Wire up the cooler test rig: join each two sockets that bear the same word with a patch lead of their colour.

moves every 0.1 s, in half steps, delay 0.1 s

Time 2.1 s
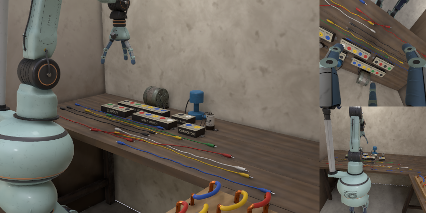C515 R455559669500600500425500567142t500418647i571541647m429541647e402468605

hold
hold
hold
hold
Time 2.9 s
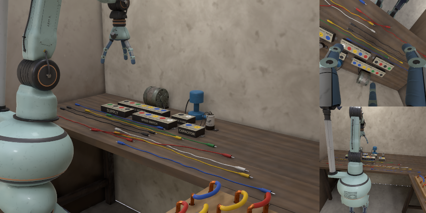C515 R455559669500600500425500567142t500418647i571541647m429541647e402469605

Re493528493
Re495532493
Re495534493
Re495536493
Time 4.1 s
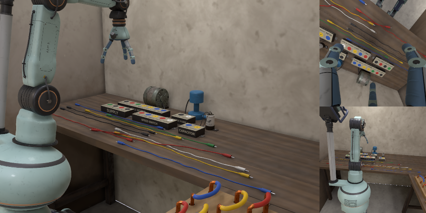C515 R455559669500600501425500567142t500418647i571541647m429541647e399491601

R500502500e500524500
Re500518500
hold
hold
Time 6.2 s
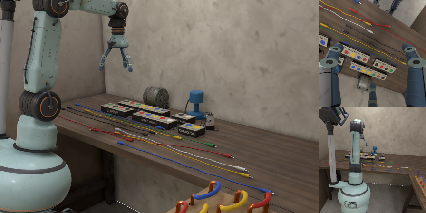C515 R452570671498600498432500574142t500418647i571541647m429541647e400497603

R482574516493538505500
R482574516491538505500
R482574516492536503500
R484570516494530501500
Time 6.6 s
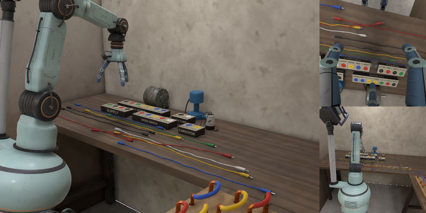C515 R448587674494600493455503589142t500418647i571541647m429541647e404499608

R484564514494524501500
R486550510
R491538507500504502500
R495520503
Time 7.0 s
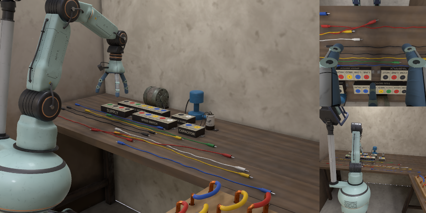C515 R445599677492599490469507595142t500418647i571541647m429541647e408502614

hold
hold
hold
hold
R503524505
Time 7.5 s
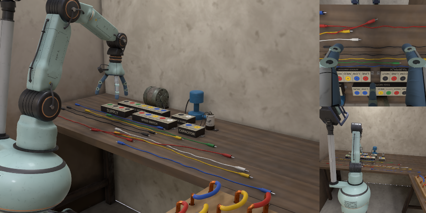C515 R445601677491599491469506595142t500418647i571541647m429541647e408502615

R507548509
R511562512
R511564512500500498500
R511556512
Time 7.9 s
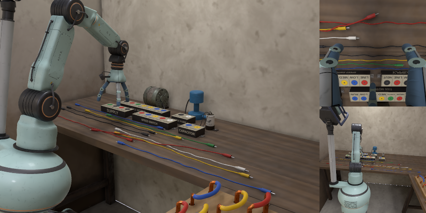C515 R446611679491599491469506595142t500418647i571541647m429541647e411504620

R511540512
R507520507
hold
hold
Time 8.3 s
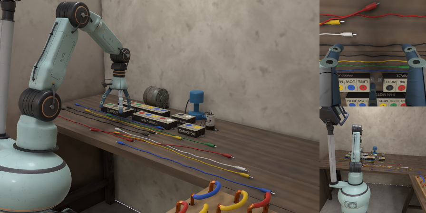C515 R448619681492599491469506595142t500418647i571541647m429541647e415508625

hold
R500500500
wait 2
R502520514
R504538529
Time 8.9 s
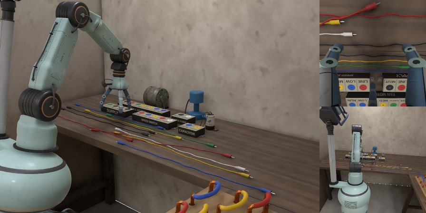C515 R448618681492599491469506595142t500418647i571541647m429541647e415508625

R503536523
R501526506
R500528498
R500538500
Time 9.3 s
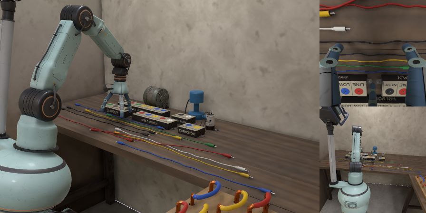C515 R448626685492599491469506595142t500418647i571541647m429541647e417511630

R500534500
R500524500
R500518500
R500510500
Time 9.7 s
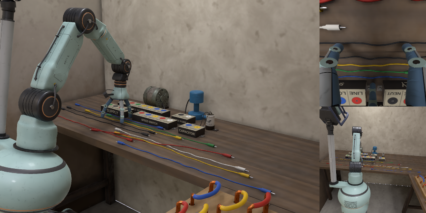C515 R448632684492599491469506595142t500418647i571541647m429541647e419514633

R500504500
hold
hold
R500504500
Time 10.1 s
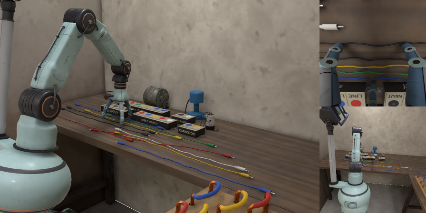C515 R448634684492599491469506595142t500418647i571541647m429541647e420514634

R500506500
hold
R500506500498502502500
hold
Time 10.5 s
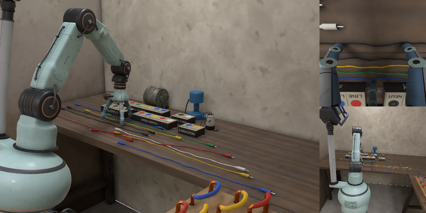C515 R448634684493599492469506595142t500418647i571541647m429541647e419514633

hold
R497504494
R496502485
R495500479
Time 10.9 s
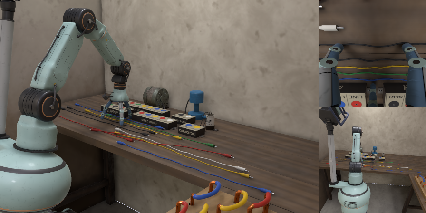C515 R448634684493599492469506595142t500418647i571541647m428543646e419514633

R497500479m502498501
R502502482m502497501
R510502483
R517500482m503497502
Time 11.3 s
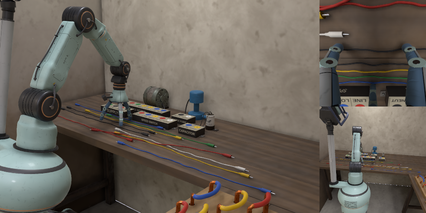C515 R448634680492599491469506595142t500418647i571541647m427543645e419513631

R519502480m503496502
R523502479
R528502476m499490502
R532502470m496485503
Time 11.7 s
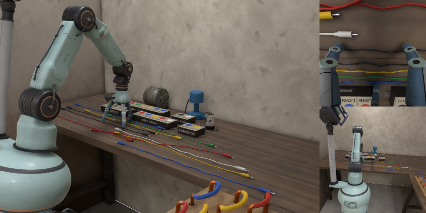C515 R452634676492599491467506594142t500418647i571541647m435554645e420512630

R537502465m493479503
R542500459m489473504
R547500452m487469504
R556498443m486465504
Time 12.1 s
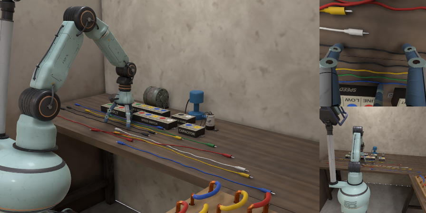C515 R455634673492599491459505591142t500418647i571541647m440563643e421512629

R507500493502500500500m485462504 B500500500
Rm486458504
Rm490462502
Rm492464502
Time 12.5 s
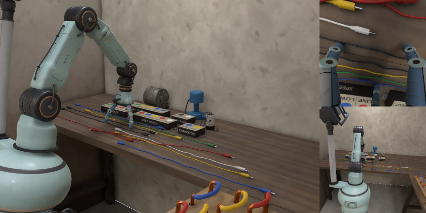C515 R455634673491599492448502585142t500418647i571541647m432555644e422512629

Rm491462502
R512500489m490460502
R509498491m489457501
R507500493m488455501
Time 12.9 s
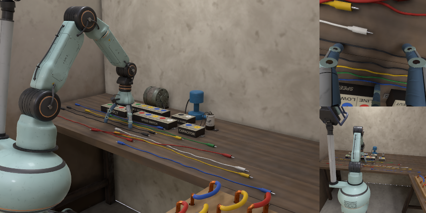C515 R455634674491599492450503587142t500418647i571541647m434555644e421512629

R507500493m489455501
R507500493m489455501
R507500493
R505500495
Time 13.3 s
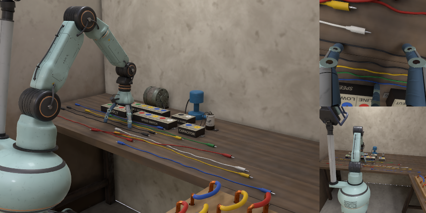C515 R455634674491599492452503588142t500418647i571541647m434553645e421512629

R505500495m490456500
R505500495
hold
R496502497494522499500
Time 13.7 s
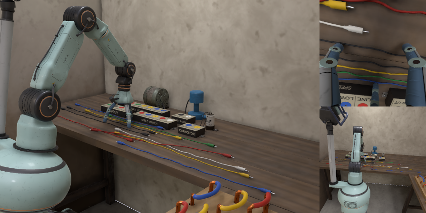C515 R454634675491599493452502588142t500418647i571541647m433549646e421512629

R477502507490540497500
R473502508490546497500
R491502493494532499500m495463500
R511502477496518499500m497464500
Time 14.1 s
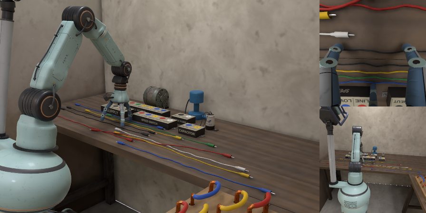C515 R449634678492599491468506595142t500418647i571541647m428544645e419512630

R520502472
R524502471m498462502
R524502471m495457502
R526502469m493453502
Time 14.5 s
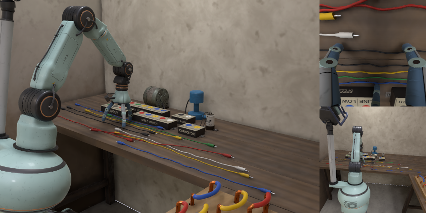C515 R452634676492599491467506594142t500418647i571541647m435556644e420512629

R524504473m497462500
R523504481m503488500
R525504479m502494500
R528504474m501498500
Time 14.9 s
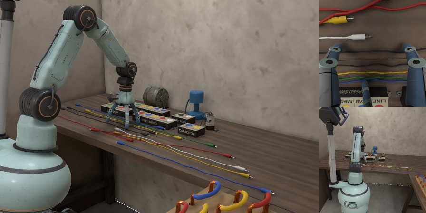C515 R457634670492599491472507596142t500418647i571541647m426515647e421511627

R532506470m500502500
R534506470m500506501
R534504470m500508501
R535504468m500508500
